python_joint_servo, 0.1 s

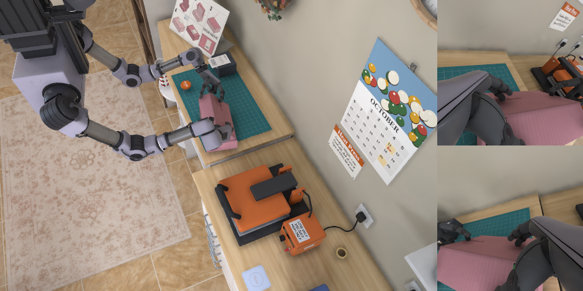R joints 30 0 80 43 -85 28, 598 -96 178, -29 78 -56, 93 10 -35, 88, tips 15 -5 124, 25 98 125, 5 98 125, -11 40 66, -27 38 60. L joints 29 -3 81 39 -84 29, 597 75 179, -27 -79 -55, -93 8 35, 88, tips 15 5 125, 25 -99 125, 5 -98 125, -11 -40 66, -27 -38 59. Torso joints 710. Base. Camera 481 -1073 1497, 7 55 -83, 99 -16 -3
right.servo_j([0.524, -0.003, 1.396, 0.749, -1.482, 0.485])
right.gripper.move(0.088)
right.move_thumb(0.015, -0.005, 0.124)
right.move_index(0.025, 0.098, 0.125)
right.move_middle(0.005, 0.098, 0.125)
right.move_ring(-0.011, 0.040, 0.066)
right.move_little(-0.027, 0.038, 0.060)
left.servo_j([0.510, -0.056, 1.419, 0.689, -1.471, 0.514])
left.gripper.move(0.088)
left.move_thumb(0.015, 0.005, 0.125)
left.move_index(0.025, -0.099, 0.125)
left.move_middle(0.005, -0.098, 0.125)
left.move_ring(-0.011, -0.040, 0.066)
left.move_little(-0.027, -0.038, 0.059)
torso.move(0.710)
base.move(0.000, 0.000, 0.000)

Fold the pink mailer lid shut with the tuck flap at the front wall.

right.servo_j([0.463, -0.004, 1.450, 0.753, -1.418, 0.437])
right.move_thumb(0.015, -0.005, 0.125)
right.move_index(0.026, 0.099, 0.126)
right.move_middle(0.005, 0.097, 0.125)
right.move_ring(-0.012, 0.040, 0.066)
left.servo_j([0.460, -0.055, 1.455, 0.701, -1.412, 0.448])
left.gripper.move(0.087)
left.move_thumb(0.015, 0.005, 0.124)
left.move_middle(0.005, -0.096, 0.126)
left.move_ring(-0.012, -0.040, 0.066)
